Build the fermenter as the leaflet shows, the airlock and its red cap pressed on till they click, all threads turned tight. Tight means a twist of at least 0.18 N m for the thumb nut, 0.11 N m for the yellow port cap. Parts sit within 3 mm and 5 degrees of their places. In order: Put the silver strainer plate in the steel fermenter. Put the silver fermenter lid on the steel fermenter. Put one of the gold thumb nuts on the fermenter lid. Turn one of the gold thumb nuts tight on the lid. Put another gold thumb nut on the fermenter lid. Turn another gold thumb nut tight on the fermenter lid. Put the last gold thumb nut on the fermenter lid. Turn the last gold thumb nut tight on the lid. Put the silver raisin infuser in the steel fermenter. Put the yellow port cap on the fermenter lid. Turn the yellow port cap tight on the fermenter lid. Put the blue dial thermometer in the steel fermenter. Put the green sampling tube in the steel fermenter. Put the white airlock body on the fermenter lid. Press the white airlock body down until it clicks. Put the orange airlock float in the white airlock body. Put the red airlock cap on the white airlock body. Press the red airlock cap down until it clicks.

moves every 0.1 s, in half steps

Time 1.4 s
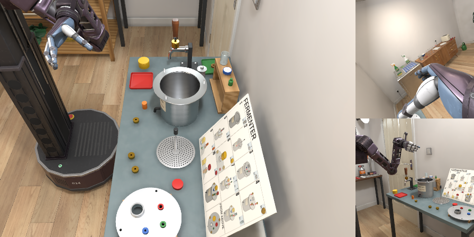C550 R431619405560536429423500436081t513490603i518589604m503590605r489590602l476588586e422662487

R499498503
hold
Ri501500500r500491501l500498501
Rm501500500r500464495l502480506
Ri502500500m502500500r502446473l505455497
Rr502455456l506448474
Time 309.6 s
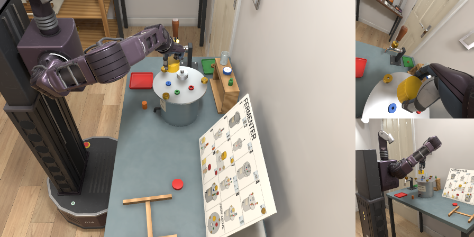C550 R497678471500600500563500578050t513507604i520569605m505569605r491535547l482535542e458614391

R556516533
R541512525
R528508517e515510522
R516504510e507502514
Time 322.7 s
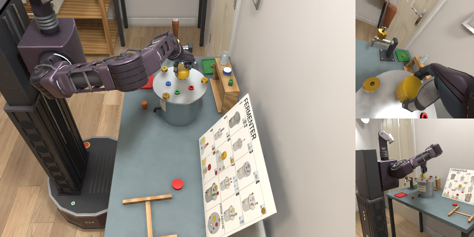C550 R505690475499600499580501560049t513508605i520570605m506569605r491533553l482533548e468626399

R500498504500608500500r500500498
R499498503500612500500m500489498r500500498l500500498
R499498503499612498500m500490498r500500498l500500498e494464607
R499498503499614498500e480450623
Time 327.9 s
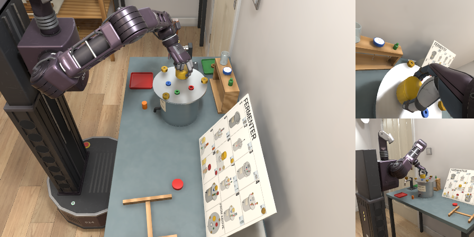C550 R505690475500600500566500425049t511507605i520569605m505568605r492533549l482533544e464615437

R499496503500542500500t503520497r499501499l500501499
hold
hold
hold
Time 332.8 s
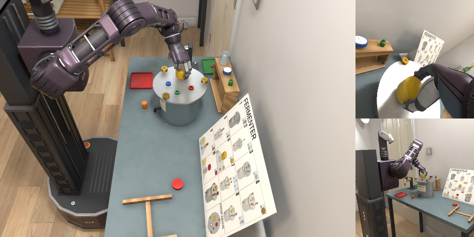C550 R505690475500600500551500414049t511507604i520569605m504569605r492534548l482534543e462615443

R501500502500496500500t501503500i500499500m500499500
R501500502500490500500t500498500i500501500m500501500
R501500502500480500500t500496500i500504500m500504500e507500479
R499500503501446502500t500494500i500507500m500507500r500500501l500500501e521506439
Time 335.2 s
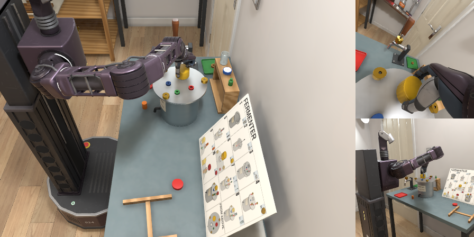C550 R505690475500600500550500586054t512506604i519573605m505572606r492534555l482533550e469631395

R499498503500506500500t500499500i500495500m500495500
R499500503500510500500t500501500i501500500m500499499
R498500501500518500500t501509500i500498500m500497499r500500499l501500499
R498498501500530500500t501517499i500495500m500495499r500500497l501500498
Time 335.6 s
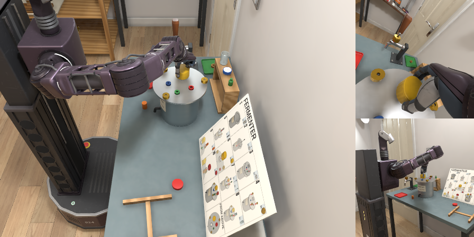C550 R505691475500600499557501582052t512506604i520571605m505570605r492534555l482533550e468630396

R496498502500556500500t502521498i499491500m500492499e494472521
R497498504500580500500t502519498l501500498
R499498503499596498500t502519498i499490499m500490498r500500498l501500498
R499498503499600498500i499490499r500500498
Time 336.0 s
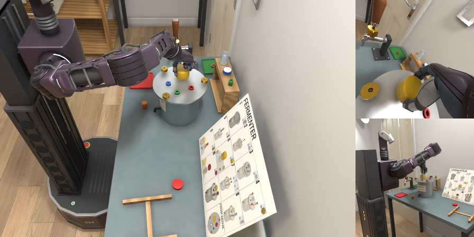C550 R505691475499600500588501548049t512508605i520570606m505570605r492533553l483533547e468624402

R499498503500602500500r500500498l500500498
R499498503500600500500r500500498l500500498
R499498503498600501500e493468599
R499498503498600501500t503520497r500500498l500501498e476452616
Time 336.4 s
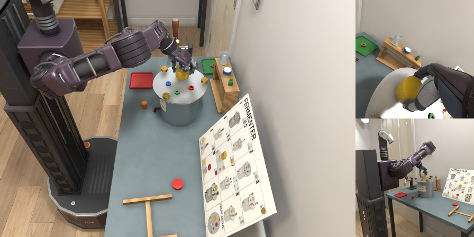C550 R505691475499600500598501482049t511507605i520570605m505569605r492533550l482533545e468620417

R499498503499602498500
R499498503499598498500e485494592
R501498502500576500500r500501499l500501499e486500571
R501496502498552501500e483494557
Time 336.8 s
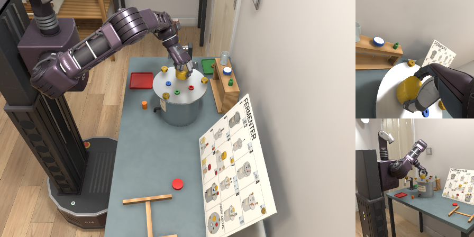C550 R505691475500600501569501428049t511507604i520569605m505569605r492533549l482534544e465616436

R501496502500538500500e484492545
R501496502500532500500t505520498r500501499l500501499e485494538
R501496502500522500500
hold
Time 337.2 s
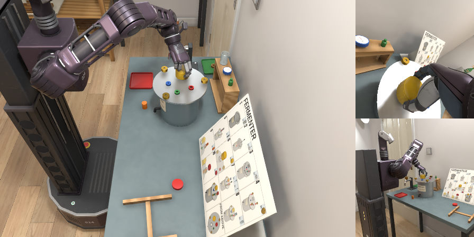C550 R505691475500600500552500415049t511507604i520569605m505569605r492535548l482535543e462615443

Rt506521497i499492499r499501499
hold
hold
R501498502500498500500t503511500i500496500m500496500
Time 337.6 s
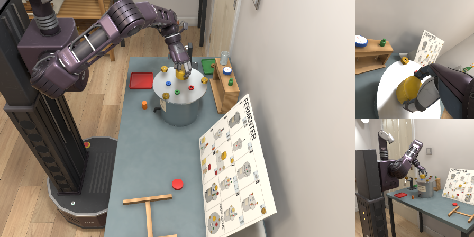C550 R505691475500600500551500414049t512507604i520569605m505569605r491536547l482535542e462615443

R501498502500496500500t499500500i500499500m500499500r501500500
R501498502501492502500t499497500i500502500m500502500
R501500502501480502500t499496500i500504500m500504500e506500479
R499500503501444502500t501493500i500509500m500510500r500499501l500500501e520504441
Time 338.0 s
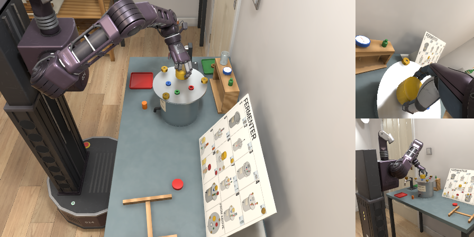C550 R505691475500600500554500416053t511505604i520571605m505570605r492536547l482535542e463615442

R498500501500408500500r500499503l500498504
R498500501502386499500t502497500i500505500m500505500r500498504l500499503e514494400
R498498501500382500500i500501500r500499506l501498505e510502393
R497500504501382502500l500500503e523540373
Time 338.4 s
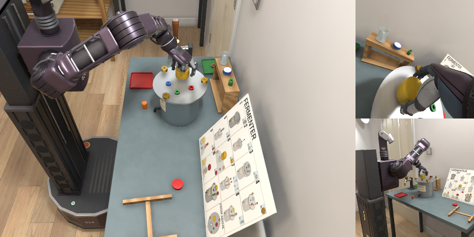C550 R505691475499600500596501473067t512499604i520579605m505579606r492534551l482534546e466615424

R499500503500382500500e521556370
R500500500502382499500r500500502l500500501
R498500501502384499500l501499502
R496498502500392500500
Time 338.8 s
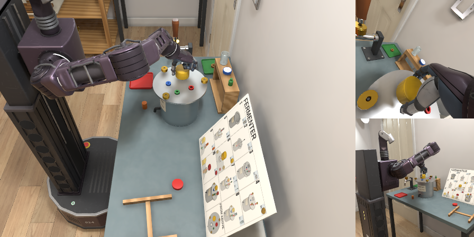C550 R505691475500600499591501542067t512500604i520579605m505579606r492534554l482533548e468624402

R499498503500402500500r499500501
R502498504503424501500e509556464
R501500502503456501500
R500502500500484500500
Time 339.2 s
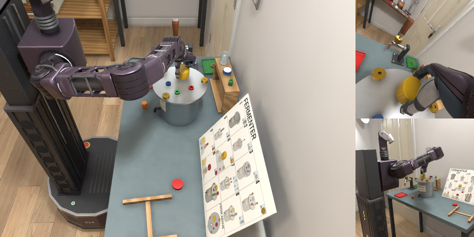C550 R505691475500600500551500586067t513500604i520579605m505579606r491533555l482533550e469633394

Re502512495
hold
hold
hold
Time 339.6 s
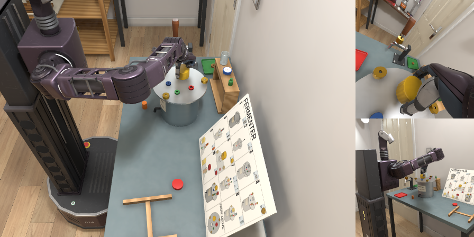C550 R505691475500600500549500587067t513500604i520579605m505579606r491533555l482533550e469635394

hold
R497498504t500505500i500496500m500496500
R497498504500502500500m500495500
Rt500505500i500496500
R498498501500502500500t500505500i500496500m500495500
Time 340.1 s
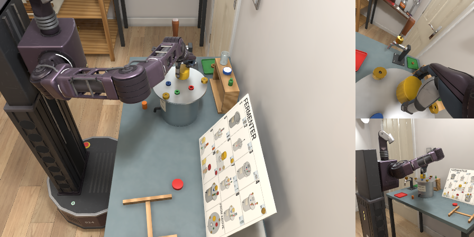C550 R505691475500600500549500587059t513503604i520575605m505575606r491533555l482533550e469634394

R498498501500504500500t500505500i500496500m500495500
R498500501500506500500t500505500i500496500m500495500
R497500504500508500500t500499500i500496500m500495500
R497500504500510500500t500503500i500499500m500499499
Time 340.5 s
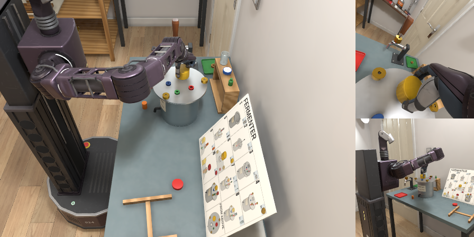C550 R505691475500600500553500585052t512506604i520571605m505570606r491533555l482533550e469634394

R497498504500516500500t501510500i500497500m500496499r500501499l500500499
R498498501499522498500t502519499i500494500m500493499r500500497l500500498
R498498501499518498500t502520498i499492500m500492499l501500498
Rt502520497i499491499m500491498r500500498l501500498
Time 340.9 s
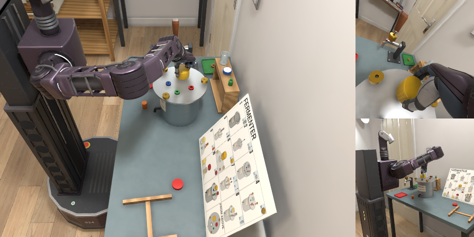C550 R505691475500600500562500578050t512508605i520571606m505570605r491534553l482533548e469631395

Rm500490498r500500498l501500498
Rr500500498
Rr500500498l500500498
R499498503500512500500
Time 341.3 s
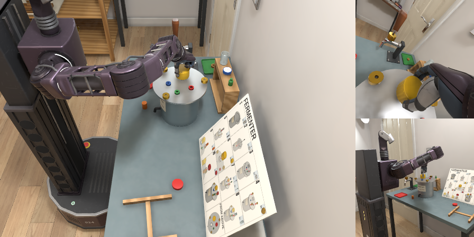C550 R505691475500600500563500578049t512508604i520570605m505569605r492533551l482533546e469631395

R499498503500532500500r500500498l500500498
R499498503500548500500e496470524
R499498503500556500500
R499498503500558500500t503519498r500501498l500501499
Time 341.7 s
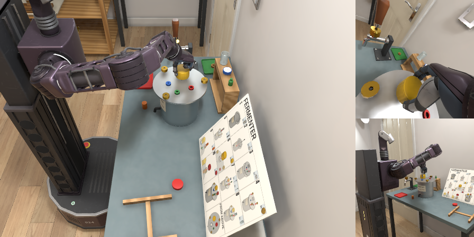C550 R505691475500600500584500554049t511508604i520570605m505569605r492533549l482533545e468627399

R499498503500558500500
R498498501500558500500
R498498501500558500500t506520498r500501499l500501499
R499498503498558501500
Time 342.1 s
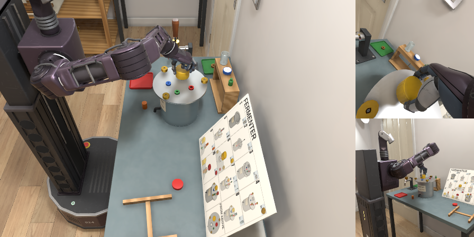C550 R505691475500600500598500518049t508508604i521569605m506569605r492534548l482534543e469624406

R499498503498556501500t509520498r500501499
R499500503500480500500
Rt515520498i498493500r500501499l500501500
hold
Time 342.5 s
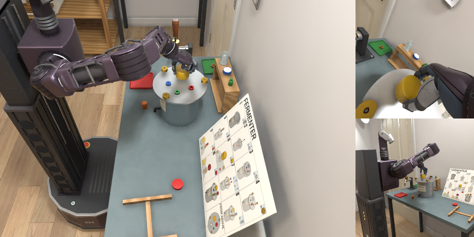C550 R505691474500600500598500522049t513508605i520570605m505568605r492535547l482535543e469625406

R497500508500498500500t508520498m500493499
hold
R496500511500502500500t506526495i499489499m500490498
R495502513500504500500t507527495i499488499
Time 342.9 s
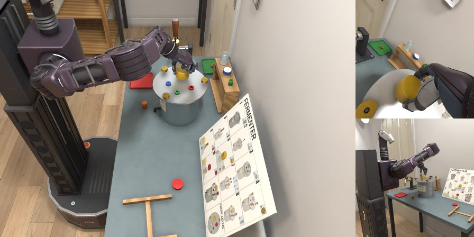C550 R505691474500600500598500521048t512508605i520570605m504568605r492536547l481535543e469625406

R496502515500504500500t507528495
R496504515500504500500t509527495
R497504512500508500500
R497504512501516502500
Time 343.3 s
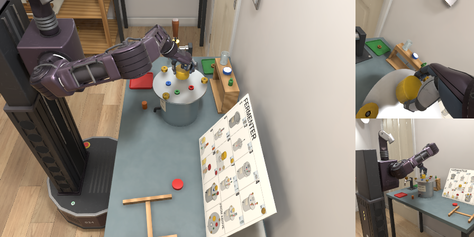C550 R505691475501600500599500516048t509508604i519569605m504568605r492536547l481535543e470625408

R497504512501516502500
R497504512500510500500t513527495m500489498
R500500504500500500500
Rt516528494m500488497
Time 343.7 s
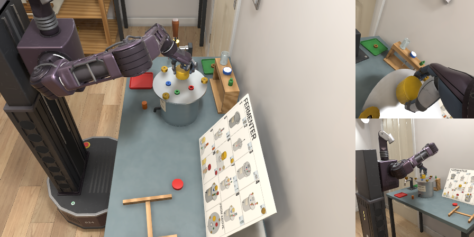C550 R505691474500600500599500511048t508508604i520569605m504568605r492536547l481535543e470624410

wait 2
Rt516528494i497488498
Rt514525496i498489499m500490498
R500502509500494500500t507511499i499495499m500496499
R499502512501488502500t500499500i501501500m500501500
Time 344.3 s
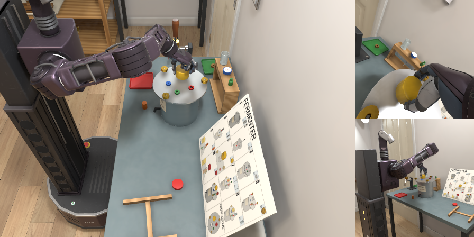C550 R505691475501600499599499514049t509507604i520569605m504568605r492536547l481535543e470624409

R499502512501482502500t500498500i501503500m500503500
R498500510501480502500t500497500i501505500m500505500
R498500505500480500500t503492500i500510500m501511500r500499502l500500501
R498498501500484500500t505493500i500507500m501508500r500498505l501498504
